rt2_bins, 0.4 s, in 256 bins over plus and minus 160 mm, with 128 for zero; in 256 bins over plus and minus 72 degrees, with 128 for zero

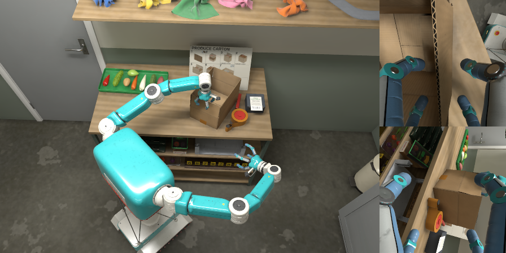R 520 -319 166, -1 93 -37, 69 28 67, 110, tips 0 -62 123, 62 0 123, 0 62 123, -62 0 124. L 593 65 214, 9 2 -100, -48 -87 -6, 67, tips 0 40 123, 40 0 123, 0 -40 123, -40 0 123. Base. Camera -205 -681 1642, 36 40 -84, 74 -67 0

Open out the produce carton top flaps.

0 128 128 128 128 128 128 31 128 128 128 128 128 128 128 128 128 128 128 128 128 128 123 128 128 128 119 128 128 128 128 128 128 128 128 128 128 128 128 128 128 128
